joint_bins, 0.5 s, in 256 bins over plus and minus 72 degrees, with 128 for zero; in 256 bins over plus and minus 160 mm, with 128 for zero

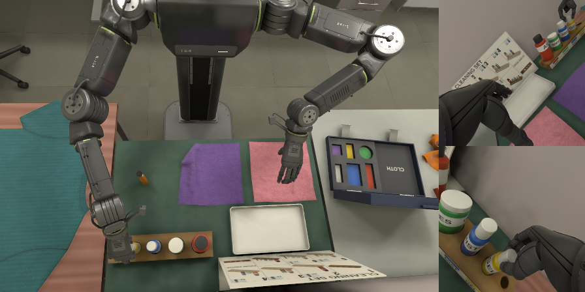R joints 63 31 -66 55 54 -50 18, 700 -245 901, 0 -1 -100, 99 12 0, 16, tips 15 23 104, 21 52 106, 6 51 105, -9 36 47, -18 35 42. L joints 102 71 -120 130 -141 52 -108, 475 237 991, 10 -1 -100, -99 14 -10, 81, tips 13 10 103, 18 -89 104, 3 -90 105, -11 -90 102, -24 -88 86. Torso joints 771. Base. Camera 718 -54 1814, -36 11 -93, 5 99 9

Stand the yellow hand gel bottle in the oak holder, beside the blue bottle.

127 127 128 126 128 129 127 5 127 123 131 128 131 129 128 130 129 128 128 128 128 128 128 128 128 128 128 128 128 128 255 128 128 128 128 128 128 128 128 128 128 128 128 128 128 128 128 128 128 128
